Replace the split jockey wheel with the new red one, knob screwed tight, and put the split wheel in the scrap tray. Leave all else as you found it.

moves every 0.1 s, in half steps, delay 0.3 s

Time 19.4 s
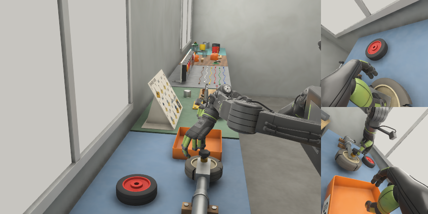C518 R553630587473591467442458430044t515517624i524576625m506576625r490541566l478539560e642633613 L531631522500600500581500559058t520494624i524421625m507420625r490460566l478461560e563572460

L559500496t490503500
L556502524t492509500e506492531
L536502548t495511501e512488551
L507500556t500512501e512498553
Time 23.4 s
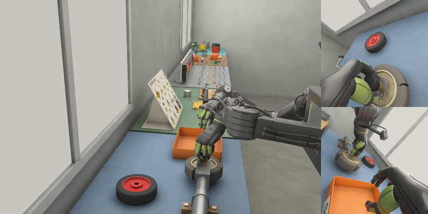C518 R554630587473591467442458430044t515517624i524576625m506576625r490541566l478539560e642633612 L544637525500600500581500558022t515473624i524436625m507435625r490460566l478461560e563578464

L501482498t504465484i497519493m498520491r500500497l500500498e499504498
L501482498t504466485r500500497l500500498
L504486499t503472489i497515495m497517493r500500497l500500498
Lt502480493i498511496m501512495l500499498
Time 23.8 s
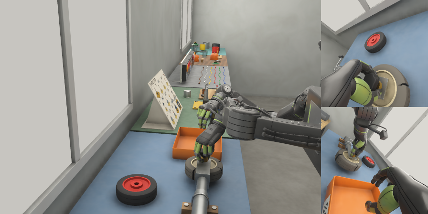C518 R553630587473591467442458430044t515517624i524576625m506576625r490541566l478539560e642633613 L544637525500600500581500558018t515471623i524438625m508436625r490460562l479460556e563579464

L501496498t502482494m502510496r500499497l500499498
Lt502481494l500499498
Lt502479493m500511495l500499498
Lt502476492i498512496m499512495r500499499l500499498
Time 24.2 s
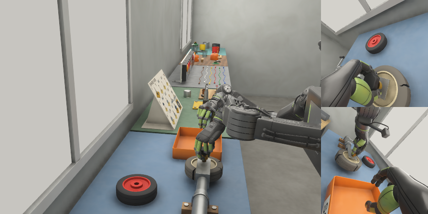C518 R554630587473591467442458430044t515517624i524576625m506576625r490541566l478539560e642633613 L544635525500600500581500558019t515471624i524437625m505437625r490460559l479460554e563578464

Lt501479493i498510497m499511496
L502492499t502475491i498512496m500512495r499499499
L502484499t502478492m500511495r499499499
R502496491500498500500 L503472497t502477492m500512495
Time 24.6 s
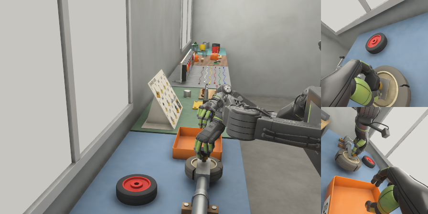C518 R554630587473591467442458430044t515517624i524576625m506576625r490541566l478539560e642633613 L544635525500600500581500558019t515472624i524438625m506438625r490459557l478458551e563578464

R499498482500494500500 L503456497t502476492r500499499
R496498462500486500500 L501444496
R491500438498478501500 L500440494t502477492e505460496
R487500423498472501500 L499446482t501483495i498509497m500509496e505452488
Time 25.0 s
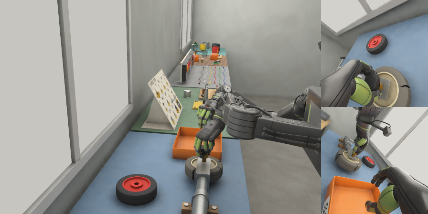C518 R553630585474591467444458429044t515517624i524576625m506576625r490541566l478539560e641633612 L544630525500600500581500558019t515472624i524438625m506437625r490458556l478458551e563576464

R488502416499470502500 L496458464t501482495i498510497m500510496e502452470
R487500414499470502500 L492472446t502480494i498511497m500511496e502452454
R487500412498470501500 L490482432t502477492i498512496m500512495e505448441
R487500412498470501500 L490486434e508452444
